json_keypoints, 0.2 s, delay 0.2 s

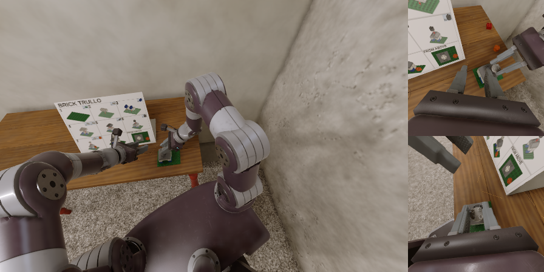R 427 -52 116, 29 66 -70, 92 -39 1, 30. L 452 36 178, 43 -57 -69, -80 -60 0, 40. Base. Camera 1 -36 789, 48 -28 -83, -51 -86 0
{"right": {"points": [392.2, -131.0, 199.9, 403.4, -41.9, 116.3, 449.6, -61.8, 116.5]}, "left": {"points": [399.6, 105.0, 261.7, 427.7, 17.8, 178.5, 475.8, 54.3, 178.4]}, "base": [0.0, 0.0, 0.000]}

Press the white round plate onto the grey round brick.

{"right": {"points": [403.2, -121.4, 193.5, 417.4, -33.0, 111.0, 454.7, -48.7, 110.6]}, "left": {"points": [399.9, 105.0, 261.5, 427.9, 17.8, 178.4, 476.0, 54.3, 178.3]}, "base": [0.2, 0.2, 0.000]}
